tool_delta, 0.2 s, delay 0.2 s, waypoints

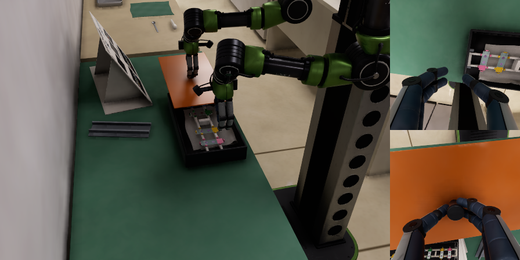R -18 740 1357, 0 100 -5, 20 -5 -98, 12, tips 0 -17 144, 12 11 146, -12 13 146. L 77 672 932, 2 99 -10, -20 10 97, 26, tips 0 22 145, 12 -21 146, -12 -21 147. Base. Camera 864, 0 60 80, 100 0 0

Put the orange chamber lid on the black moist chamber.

R503642507501501498488t500531483i500476488m500474487 L500500500500500500499t500500500i500501500m500500500 B500500500
